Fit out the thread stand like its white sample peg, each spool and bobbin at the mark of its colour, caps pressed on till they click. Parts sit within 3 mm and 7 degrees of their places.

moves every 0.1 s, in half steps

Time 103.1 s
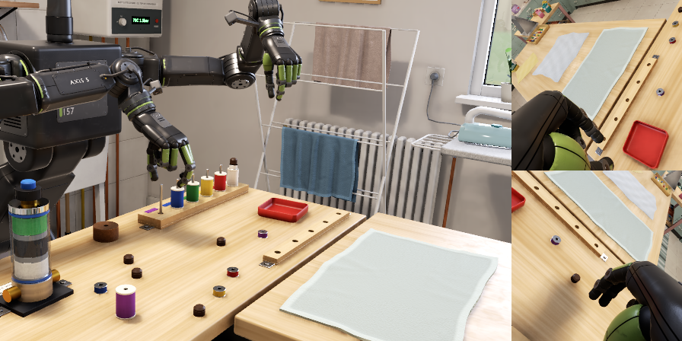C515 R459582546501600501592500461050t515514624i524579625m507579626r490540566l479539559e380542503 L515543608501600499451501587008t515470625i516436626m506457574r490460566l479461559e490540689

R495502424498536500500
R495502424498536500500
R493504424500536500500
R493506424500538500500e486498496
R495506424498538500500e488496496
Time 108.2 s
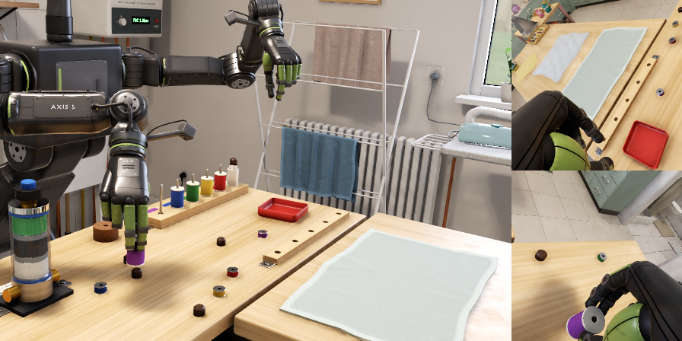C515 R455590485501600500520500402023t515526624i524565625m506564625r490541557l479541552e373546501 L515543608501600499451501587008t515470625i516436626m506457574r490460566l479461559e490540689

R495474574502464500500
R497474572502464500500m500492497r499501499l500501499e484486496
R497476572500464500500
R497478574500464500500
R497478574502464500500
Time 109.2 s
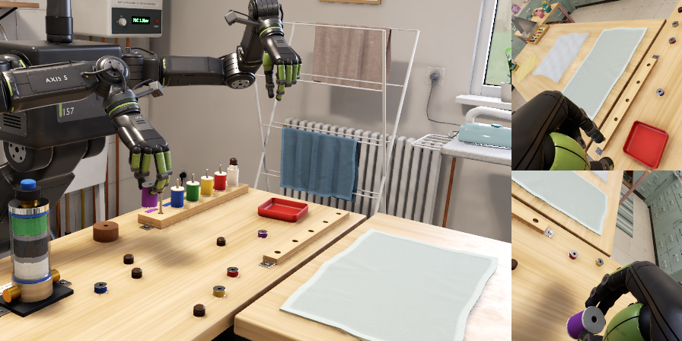C515 R453579524501600500576499435023t515526624i524565625m507564625r490542556l478542551e369541500 L515543608501600499451501587008t515470625i516436626m506457574r490460566l479461559e490540688

R497482574502464500500e510488501
R497482576500464500500
R495486576500464500500
R495488576502464500500
R497488574500464500500
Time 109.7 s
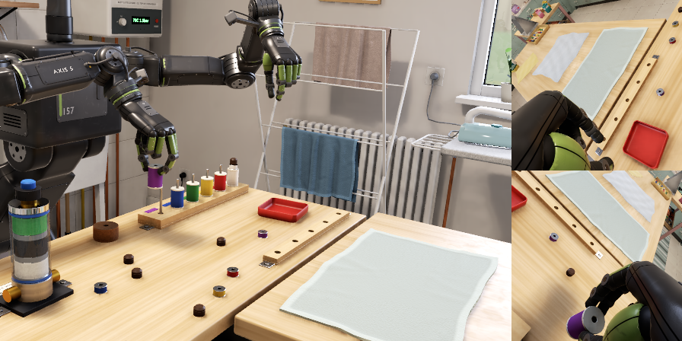C515 R453575546500600500595500467023t515526624i524565625m507564625r490542556l478542551e373539501 L515543608501600499451501587008t515470625i516436626m506457574r490460566l479461559e490540689

R497490572500464500500
R496494568502462500500
R495498560500462500500
R494504550500464498500
R496510542502466498500
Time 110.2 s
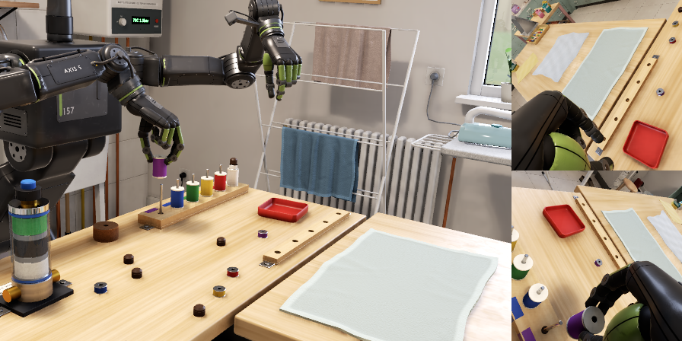C515 R452576562501600500600499502023t515526624i524565625m507564625r490542556l478542551e379540503 L515543608501600499451501587008t515470625i516436626m506457574r490460566l479461559e490540689

R496514528502472500500
R498514514500480500500
R497508506500490500500
hold
R498498500
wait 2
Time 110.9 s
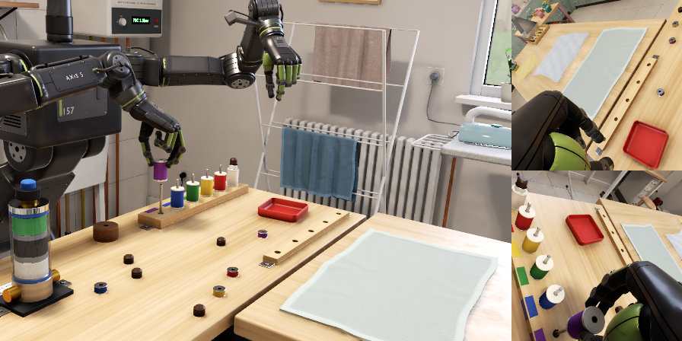C515 R452578566501600501599499514023t515526624i524565625m507564625r490542556l478542551e380542503 L515543608501600499451501587008t515470625i516436626m506457574r490460566l479461559e490540689

hold
R500504500
R500508500
R500510500
R498508500
R498508500
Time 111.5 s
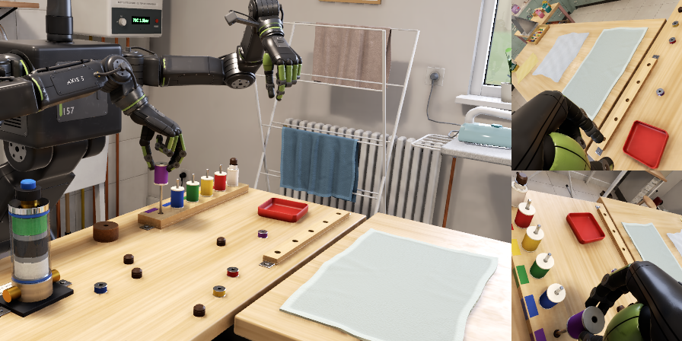C515 R453580565500600501599499514023t515526624i524565625m507564625r490542556l478542551e380544503 L515543608501600499451501587008t515470625i516436626m506457574r490460566l479461559e490540689

R498510500e496500497
R498524500
R498538500
R498550502
R498554502
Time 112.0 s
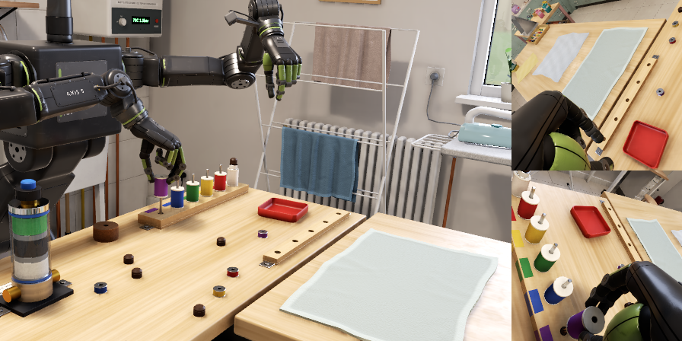C515 R453587565500600501599499514023t515526624i524565625m507564625r490542556l478542551e379548503 L515543608501600499451501587008t515470625i516436626m506457574r490460566l479461559e490540688

R498544500
R498532500
R498518500
R496508501
R498502502
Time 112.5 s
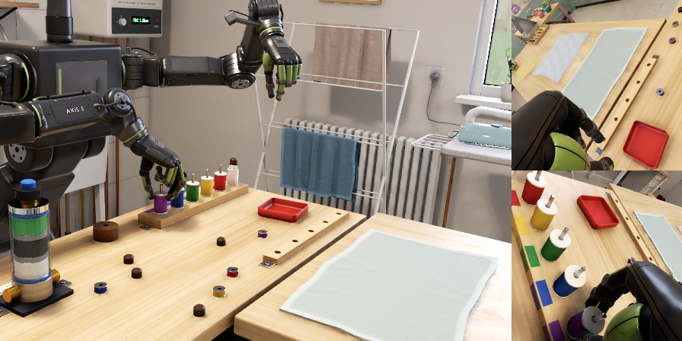C515 R453597565501600501599499514023t515526624i524565625m507564625r490542556l478542551e379552503 L515543608501600499451501587008t515470625i516436626m506457574r490460566l479461559e490540688

hold
R498498500
hold
Rt501513497i499493498m500494498r500501500
R498496502t500505499i500498499m500498499
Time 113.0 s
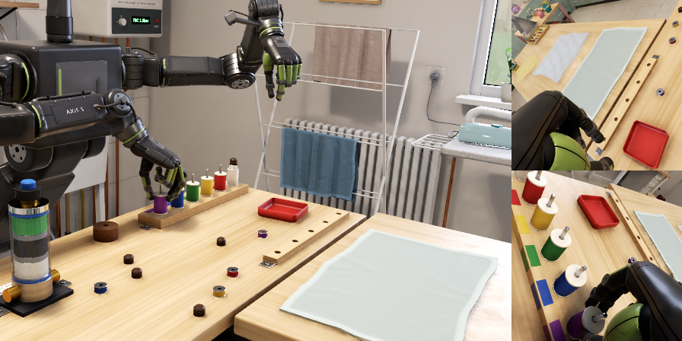C515 R453597565501600501599499514023t515526624i524565625m507564625r490542556l478542551e379553503 L515543608501600499451501587008t515470625i516436626m506457574r490460566l479461559e490540688

R498494500t500499500i500501500m500501500r500499500
Rt500497500i500503500m500503500r500499500
R498494500t500495500i500505500m500505500
R498482502t500491500i500510500m500512500r500500503l500498504
R498464500t500495500i500508500m500509500r500499504l500499503
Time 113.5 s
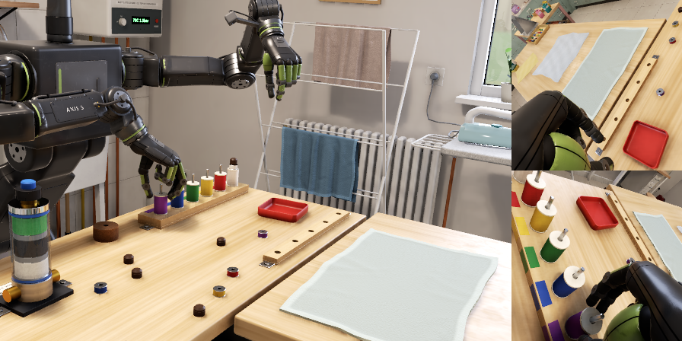C515 R453596565500600501599499514032t515522624i524569625m507568625r490542556l478542551e379552503 L515543608501600499451501587008t515470625i516436626m506457574r490460566l479461559e490540688

R498440498500506500500i499504500r500499507l501498506
R498426488500516500500m499500500l501500503e504452499
R492432456500524500500r500500504l500500503e479456491
R488448421500528500500r500500502l500500502
R482472402500530500500r500500502
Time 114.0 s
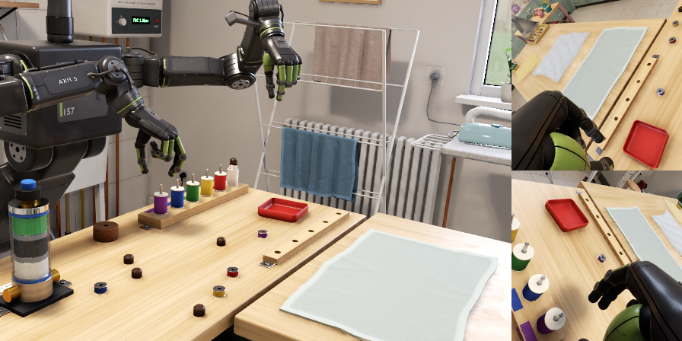C515 R452581559501600501600499501042t515518624i523575625m506575625r490541564l478540557e374542501 L515544608501600499451501587008t515470625i516436626m506457574r490460566l479461559e490540688

R484488394500530500500
R484502394500530500500l500500501
R486510395500530500500
R485516397498530500500
R483518398498530500500l501499501e454502499
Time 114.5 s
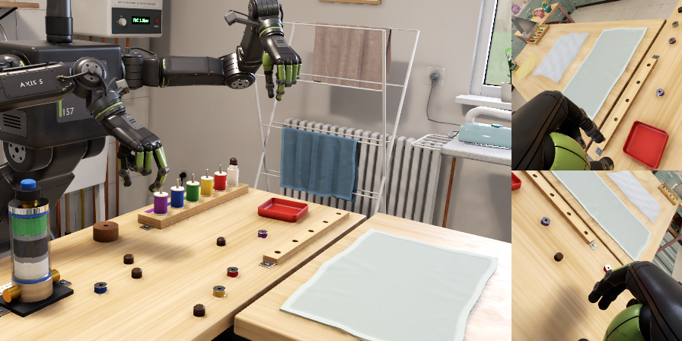C515 R448581528501600501595499470042t515518624i523575625m506575625r490541566l478540559e357544499 L515543608501600499451501587008t515470625i516436626m506457574r490460566l479461559e490540688

R483522398500530500500e456498499
R485526399500530500500e464504501
R485530401498530500500
R484532403498530500500
R486536407500530500500
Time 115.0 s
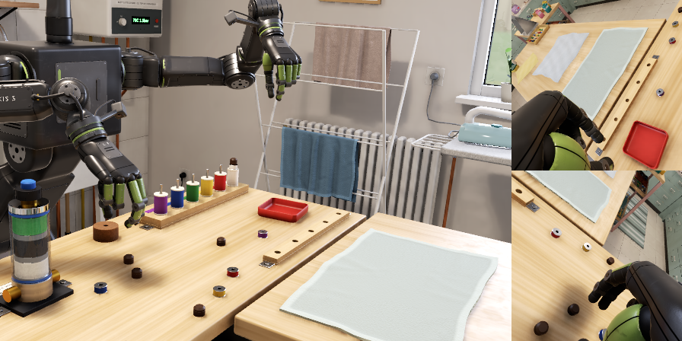C515 R444587502501600501585499447042t515518624i523575625m506575625r490540566l479539560e347545499 L515543608501600499451501587008t515470625i516436626m506457574r490460566l479461559e490540688

R487540413500530500500
R487542425498530500500
R489542442498530500500
R493536465498524500500
R497528481498516500500
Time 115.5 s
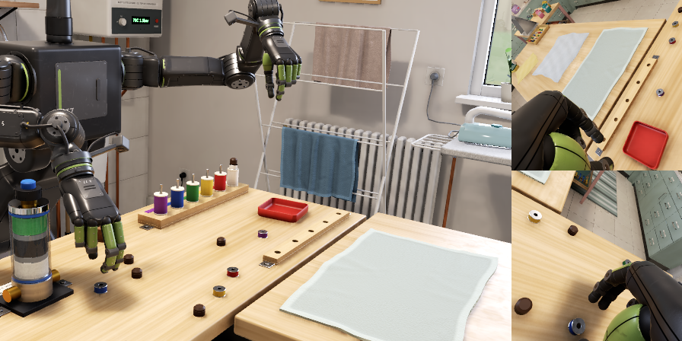C515 R441600481501600501565500424042t515518624i523575625m506575625r490540566l479539560e347549499 L515543607501600499451501587008t515470625i516436626m506457574r490460566l479461559e490540688

R499516494500508500500
hold
hold
hold
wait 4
R499510504498502500500t500505500i500496500m500495500
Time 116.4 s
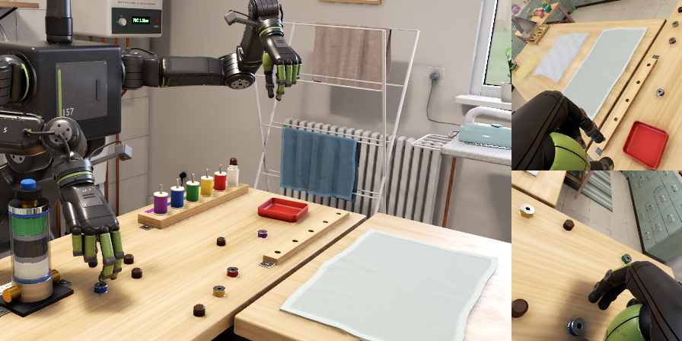C515 R441602480501600501562500422042t515518624i523575625m506575625r490540566l479539560e348550499 L515543608501600499451501587008t515470625i516436626m506457574r490460566l479461559e490540688

R499522504
R497528504t500505500i500496500m500495500
R498526502t500504500i500496500m500495500
R500518502t500504500i500496500m500495500
R500510502t500504500i500496500m500495500
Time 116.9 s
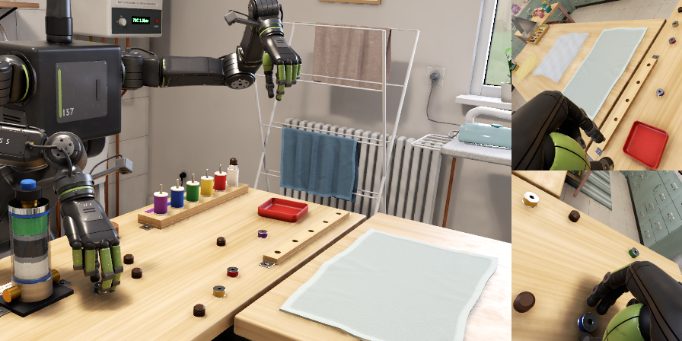C515 R441608480501600500562499421030t515524624i523569625m506568626r490540566l479539560e348552499 L515543608501600499451501587008t515470625i516436626m506457574r490460566l479461559e490540688

Rt500504500i500496500m500495500
Rt500505500i500496500m500495500
R498498502t500505500i500496500m500495500
Rt500505500i500496500m500495500
Rt499499500i500495500m500499500
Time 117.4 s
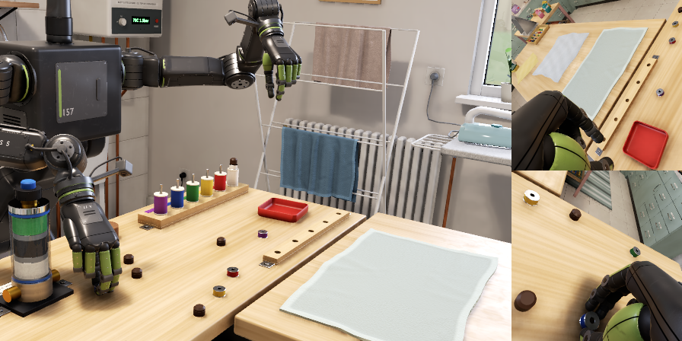C515 R441609480502600500562499421017t516530625i523563625m506561626r490540566l479539560e348552499 L515543608501600499451501587008t515470625i516436626m506457574r490460566l479461559e490540688

Ri500495500
Rt500505499i500499500m500497499
R500496502t501512497i500500499m500495498r500500499l500500499
R501480506500496500500t502514497i500499499m500494498r500500497l501500497
R502464514500490500500t501512497i499497499e500480498
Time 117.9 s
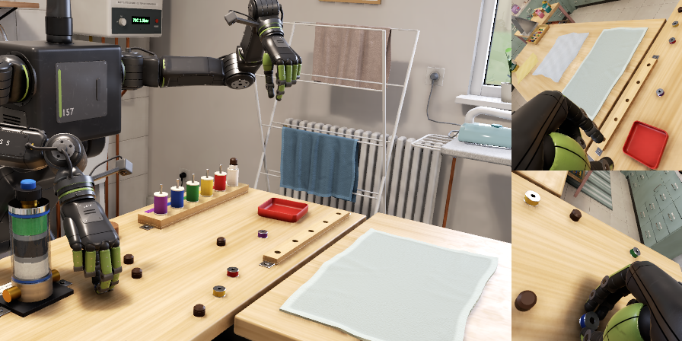C515 R441609480501600500562499421015t515530625i524561625m506561626r490540565l479539559e348552499 L515543608501600499451501587008t515470625i516436626m506457574r490460566l479461559e490540688

R506454537500486500500t500510497i499495498m500493497r500500497l501500497e502480498
R511454562500482500500r500500497l501500497
R516456583500482500500t500510497
R518460594500482500500t500511497i499496499r500500497l500500498
R519462600500482500500l500500498
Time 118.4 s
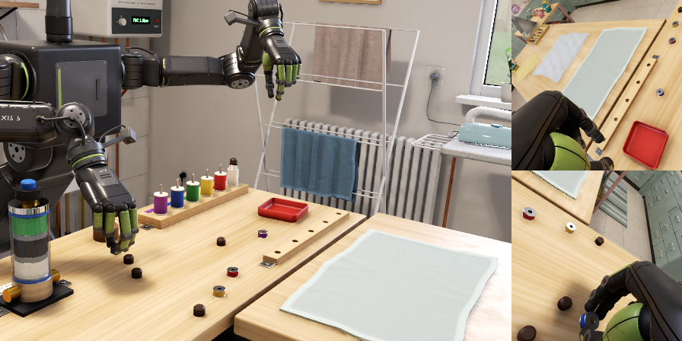C515 R445597498501600500574499433015t516531624i523561625m506560626r490540560l480539554e350549499 L515543608501600499451501587008t515470625i516436626m506457574r490460566l479461559e490540688

R519466602500482500500t500512497r500501497
R519470602502482500500m500493497l500501498e546492501
R519472602502482500500t500513497i500495499m500492497e550490502
R519474604500482500500r499501498e560492505
R519478604500482500500t500513496l500501499e566494508
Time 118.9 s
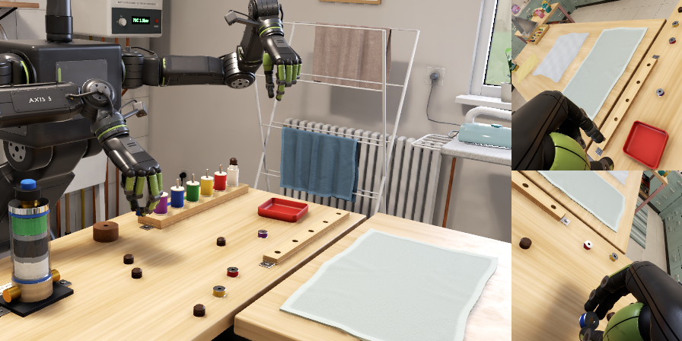C515 R450589526501600500584499446015t516531625i524561625m507561626r490541557l479540552e363547499 L515543608501600499451501587008t515470625i516436626m506457574r490460566l479461559e490540689

R519478604500482500500t501514496m499491496r500501499e573490513
R519480604500482500500i499495498r500502499l500501499
R519480604502480500500
R519484604502482500500
R517486604500482500500
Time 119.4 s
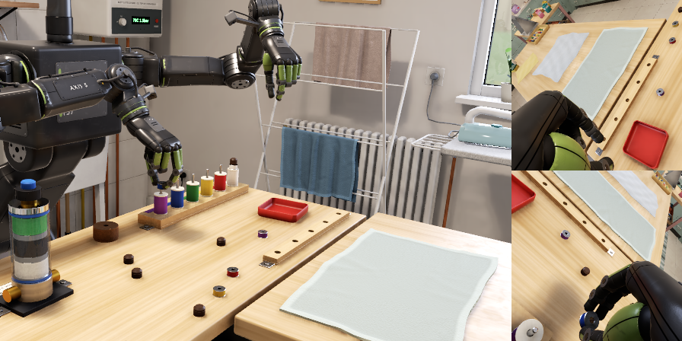C515 R455585551501600500592499460014t516531625i524561625m506560626r490543556l478541551e384545504 L515543608501600499451501587008t515470625i516436626m506457574r490460566l479461559e490540688

R517490602500482500500e577490536
R515494589500482500500
R511498573500482500500
R506506552502486500500
R505510533502490500500
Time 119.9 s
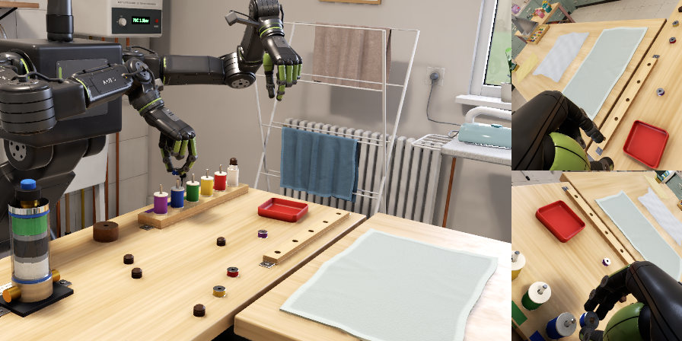C515 R460584575500600500597500476014t516531625i524561625m506560626r490543556l478541551e400544513 L515544608501600499451501587008t515470625i516436626m506457574r490460566l479461559e490540689

R502506516
R497500506500498498500
hold
hold
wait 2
R496500497
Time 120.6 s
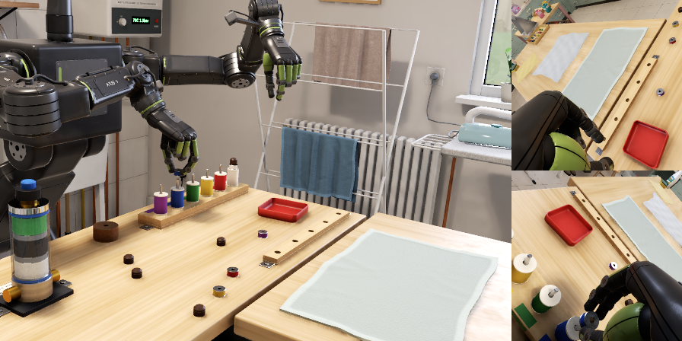C515 R461585578501600500598500479014t516531625i524561625m506560626r490543556l478541551e402545514 L515543608501600499451501587008t515470625i516436626m506457574r490460566l479461559e490540689

hold
hold
hold
R496500497
R496506497
R496510499
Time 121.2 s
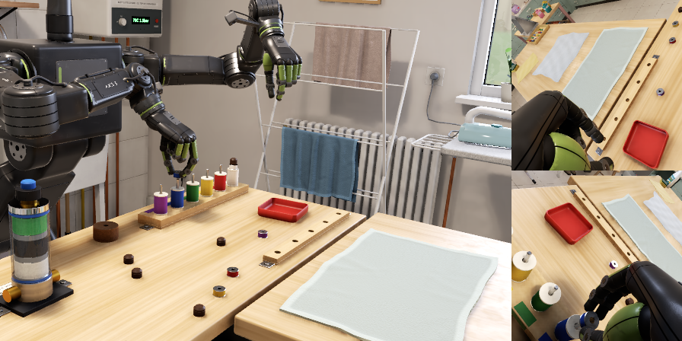C515 R460587578500600500598500479014t516531625i524561625m506560626r490543556l478541551e401546514 L515543608501600499451501587008t515470625i516436626m506457574r490460566l479461559e490540689

R496510499
R498508500
R498508500
R498510500
R496510499
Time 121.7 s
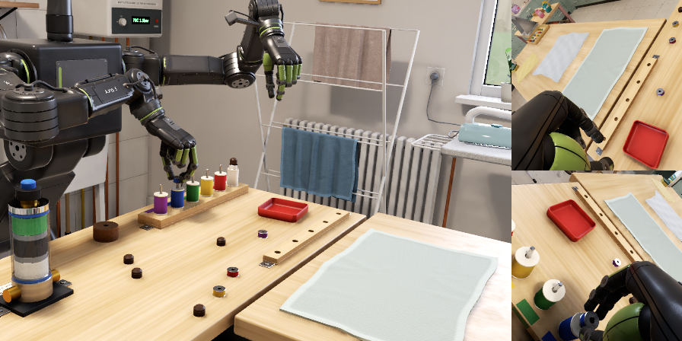C515 R460589578501600500598500479014t516531625i524561625m506560626r490543556l478541551e401548514 L515543608501600499451501587008t515470625i516436626m506457574r490460566l479461559e490540689

R496510497
R496510497
R498510500
R498508500
R498506500
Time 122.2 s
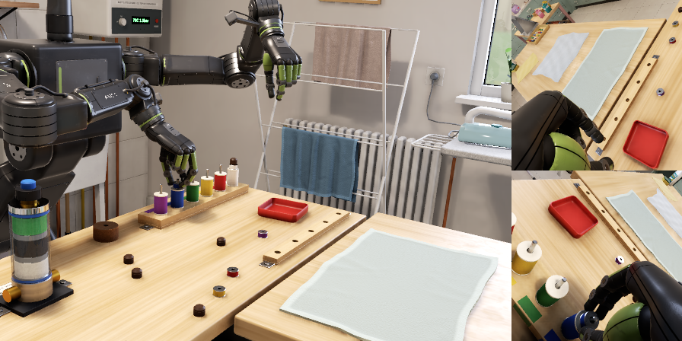C515 R460593577500600500598500479014t516531625i524561625m506560626r490543556l478541551e401550514 L515543608501600499451501587008t515470625i516436626m506457574r490460566l479461559e490540689

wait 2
Rt500512497m500492497
R498498500t500506499i499498500m500497499
R498496500t500499500i500501500m500501500
R496494499t500498500i500503500m500503500
R496484499t500496500i500505500m500504500
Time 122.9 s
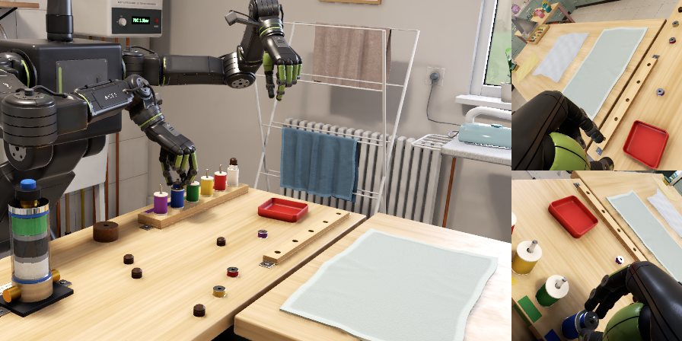C515 R460592577500600500598500479019t516529625i524563625m506563626r490543556l478541551e401550514 L515543608501600499451501587008t515470625i516436626m506457574r490460566l479461559e490540689

R498472500t500492499i500509500m500511499r500499502l500499503
R498458500t499494499i500506500m500509499r500498506e504472501
R498452500m500505500r500499504l501498506e504466501
R498462500i500501500r500497504l501499503
R498478500r500498504
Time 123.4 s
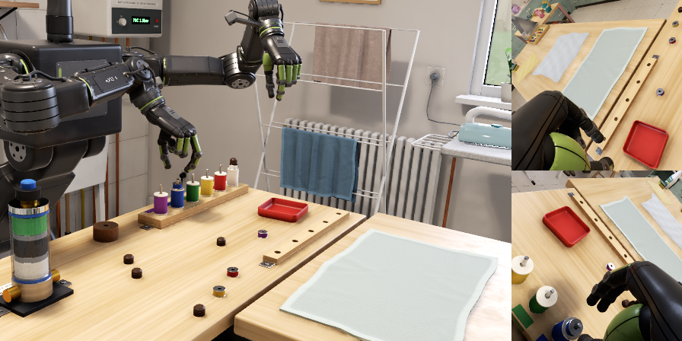C515 R460583577501600500598499479033t515523624i524570625m506571626r490540562l479539556e401543514 L515543608501600499451501587008t515470625i516436626m506457574r490460566l479461559e490540689

R496492499l500500502
hold
Rr500500502
Rl500500502
Rr500501501
Rr500501501 B500494500
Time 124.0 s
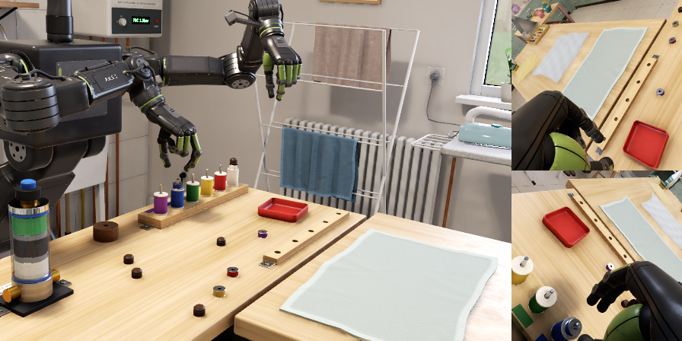C515 R460582577501600500598500479033t515522624i524571625m506571626r490540565l478539559e401543514 L515543608501600499451501587008t515470625i516436626m506457574r490460566l479461559e490540689

R498498500l501500501 B500483500
B500470500
B500459500
B500450500
B500444500
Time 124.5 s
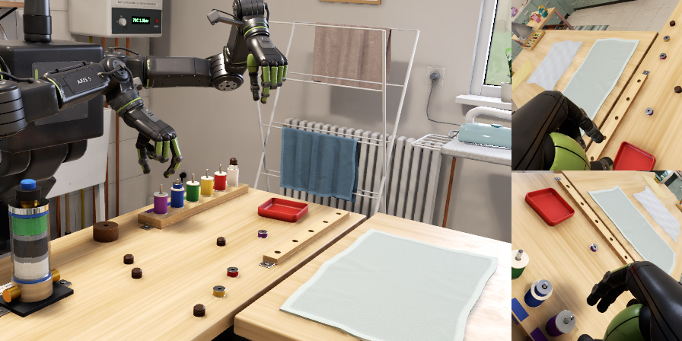C515 R449582560501600500598499479033t515522624i524571625m506571626r490540566l479539560e391543498 L504543590501600499451501587008t515470625i516436626m506457574r490460566l479461559e481540673

B501440500
B501438501
B500438501
B500441500
B500447500
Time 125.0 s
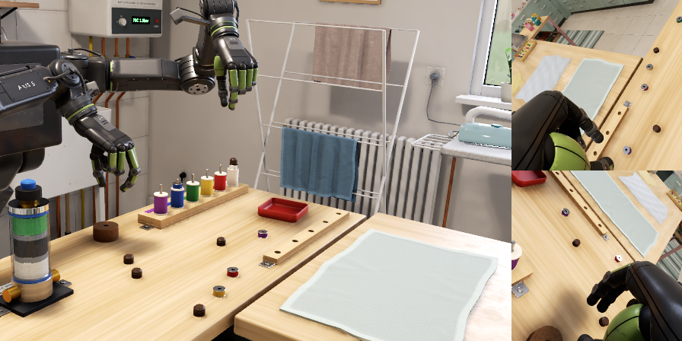C515 R434582534501600501598500479033t515522624i524571625m506571626r490540566l479539560e375543471 L488543565501600499451501587008t515470625i516436626m506457574r490460566l479461559e463540646

B500454500
B500463500
B500475500
B500487500
hold
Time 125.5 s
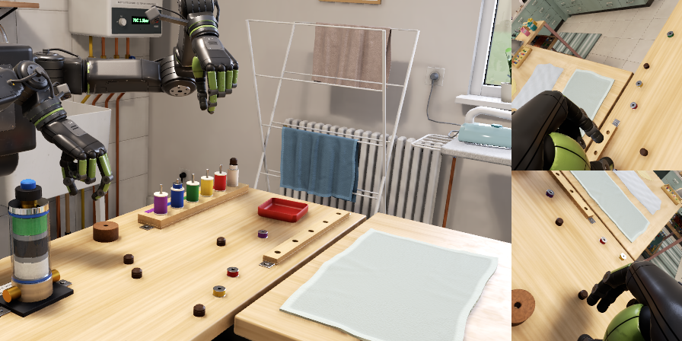C515 R424582519501600501598499480033t515522624i524571625m506571626r490540566l479539560e366543456 L479543549501600500451501587008t515470625i516436626m506457574r490460566l479461559e454540631

hold
hold
hold
R495498495500500500500
hold
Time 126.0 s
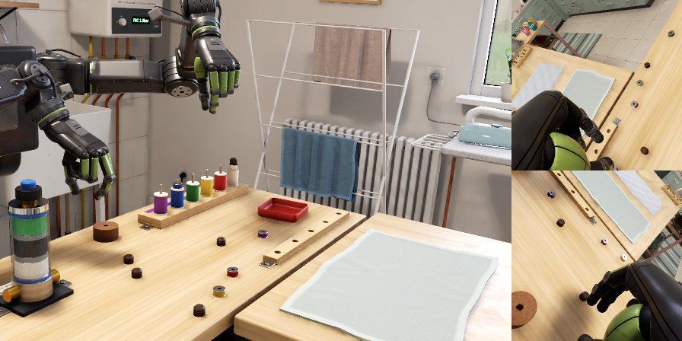C515 R424582520500600500598500480033t515522624i524571625m506571626r490540566l479539560e365543456 L479543550501600499451501587008t515470625i516436626m506457574r490460566l479461559e454540631

hold
hold
hold
hold
R505496483t500496500i500505500m500504499
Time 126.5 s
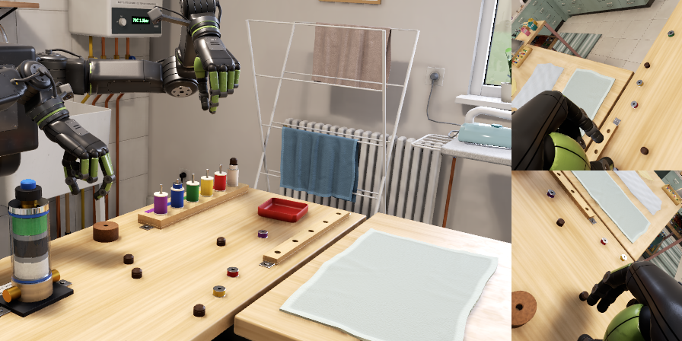C515 R425582519500600500598500480034t515522624i524571625m506571626r490540566l479539560e366543456 L479543550501600499451501587008t515470625i516436626m506457574r490460566l479461559e454540631

R512494461
R519494442m500504500
R527496427
R533498414
R539498405
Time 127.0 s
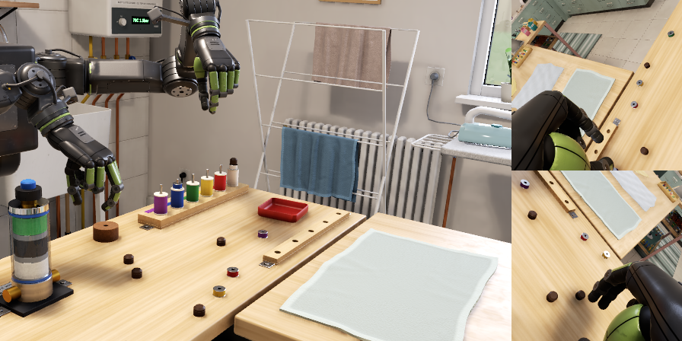C515 R431581503500600500598500480042t515519624i524576625m506576625r490540566l479539560e357544450 L479543550501600499451501587008t515470625i516436626m506457574r490460566l479461559e454540631

R539500401
R539504401e472500486
R539510403
R539512403
R539516405
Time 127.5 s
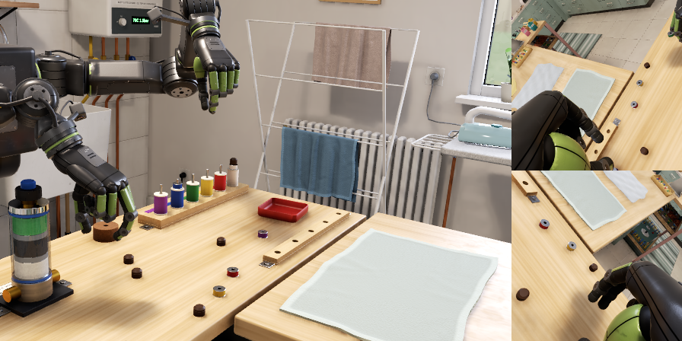C515 R444584474500600501598500480042t515519624i524576625m506576625r490540566l479539560e350545447 L479543550501600499451501587008t515470625i516436626m506457574r490460566l479461559e454540631

R539522405
R538528407
R538530409
R535536414
R532542420e532512517
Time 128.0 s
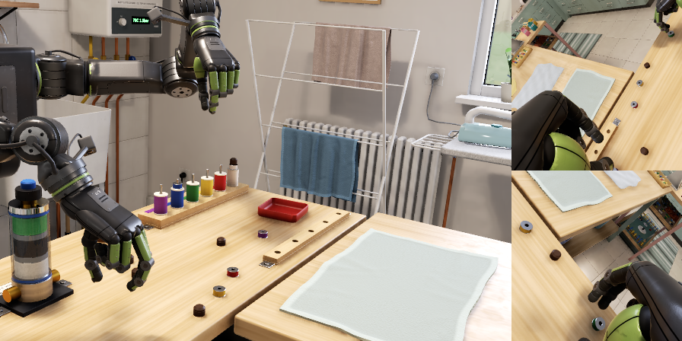C515 R455593449501600501598500480042t515519624i524576625m506576625r490540566l479539560e354550449 L479543550501600499451501587008t515470625i516436626m506457574r490460566l479461559e454540631

R529542432
R523538443
R516532460
R510522473
R504510488
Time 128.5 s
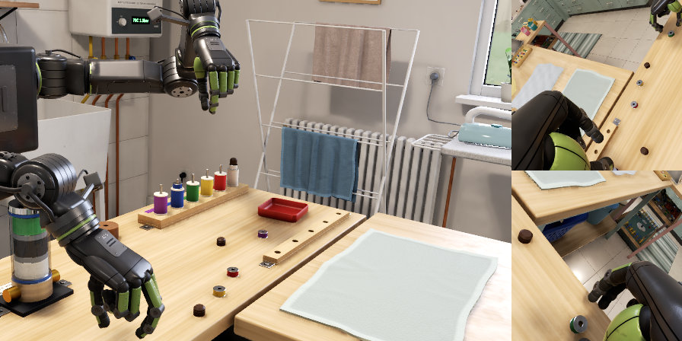C515 R460602436501600501598499480042t515519624i524576625m506576625r490540566l479539560e361553454 L479543550501600499451501587008t515470625i516436626m506457574r490460566l479461559e454540631

hold
hold
hold
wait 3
R500496502
hold
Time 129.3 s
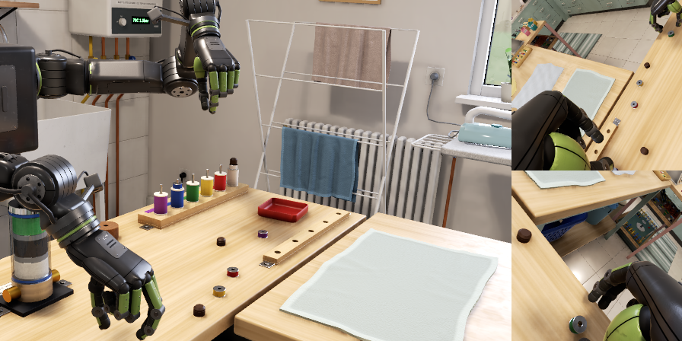C515 R460602436501600501598499479042t515519624i524576625m506576625r490540566l479539560e361554454 L479543550501600499451501587008t515470625i516436626m506457574r490460566l479461559e454540631

hold
hold
R496510501t500505500i500495500m500495500
R496524501
R496530501t500505500i500495500m500495500
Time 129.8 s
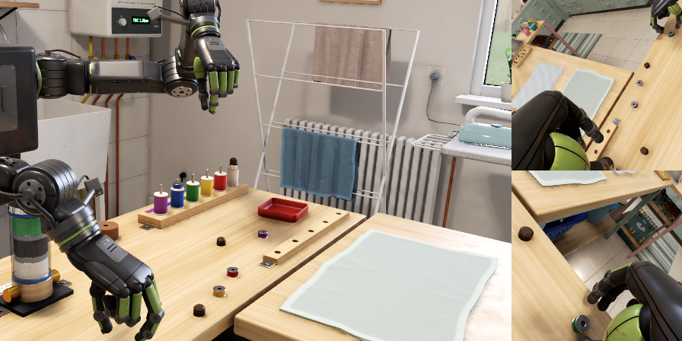C515 R460604436501600501598499479037t515521624i524573625m506573625r490540566l479539560e361555454 L479543550501600499451501587008t515470625i516436626m506457574r490460566l479461559e454540631

R498526502t500503500i500495500m500495500
R498518502t500503500i500495500m500495500
R498510502t500503500i500495500m500495500
Rt500503500i500495500m500495500
Rt500503500i500495500m500495500
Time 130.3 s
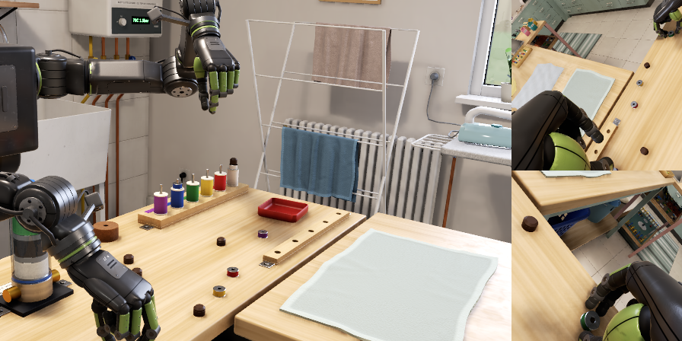C515 R460609436501600501598499479023t515526624i524565625m506565626r490540566l479539560e361557455 L479543550501600499451501587008t515470625i516436626m506457574r490460566l479461559e454540631

Rt500503500i500495500m500494500
Rt500498500i500495500m500494500
Ri500495500m500494500
Ri500495500m500500499
Ri500494500
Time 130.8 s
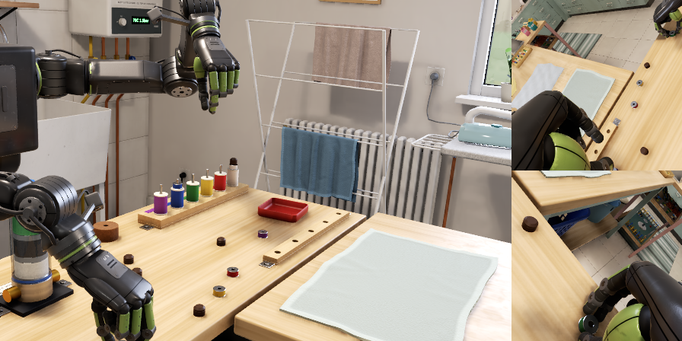C515 R460609436501600501598499479018t515525624i524557626m506558626r490540566l479539560e361557455 L479543550501600499451501587008t515470625i516436626m506457574r490460566l479461559e454540631

R496496499i499494500
R496482499t500505499i499498499m500496499l500500499
R498464502t500509499i499499498m500494499r500500497l500500498
R498446502t500507499l500500497
R498434500t500507499i499498499r500500497
